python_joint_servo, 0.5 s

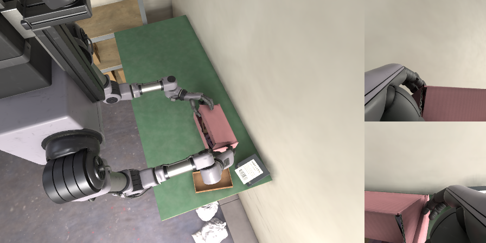R joints 1 -5 95 27 -56 10, 501 -127 93, 4 61 -79, 100 -10 -2, 68, tips 18 4 124, 24 87 125, 5 86 125, -11 41 61, -27 38 55. L joints -2 6 86 96 -41 -50, 498 93 119, 30 -82 -48, -85 0 -53, 61, tips 15 -10 125, 24 -84 125, 5 -87 126, -11 -40 66, -27 -38 60. Torso joints 634. Base. Camera 255 -382 1057, 10 43 -90, 96 -29 -3
right.servo_j([0.012, -0.083, 1.654, 0.474, -0.971, 0.174])
right.gripper.move(0.068)
right.move_thumb(0.018, 0.004, 0.124)
right.move_index(0.024, 0.087, 0.125)
right.move_middle(0.005, 0.086, 0.125)
right.move_ring(-0.011, 0.041, 0.061)
right.move_little(-0.027, 0.038, 0.055)
left.servo_j([-0.032, 0.101, 1.497, 1.684, -0.722, -0.875])
left.gripper.move(0.061)
left.move_thumb(0.015, -0.010, 0.125)
left.move_index(0.024, -0.084, 0.125)
left.move_middle(0.005, -0.087, 0.126)
left.move_ring(-0.011, -0.040, 0.066)
left.move_little(-0.027, -0.038, 0.060)
torso.move(0.634)
base.move(0.000, 0.000, 0.000)

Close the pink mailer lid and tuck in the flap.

right.servo_j([0.006, -0.089, 1.643, 0.472, -0.956, 0.162])
right.gripper.move(0.067)
right.move_thumb(0.015, 0.007, 0.124)
right.move_index(0.024, 0.088, 0.125)
right.move_middle(0.005, 0.088, 0.125)
right.move_ring(-0.011, 0.041, 0.064)
right.move_little(-0.027, 0.038, 0.057)
left.servo_j([-0.037, 0.090, 1.525, 1.580, -0.721, -0.757])
left.gripper.move(0.048)
left.move_thumb(0.014, -0.011, 0.124)
left.move_index(0.023, -0.085, 0.125)
left.move_middle(0.005, -0.080, 0.125)
left.move_ring(-0.011, -0.040, 0.065)
left.move_little(-0.027, -0.038, 0.059)
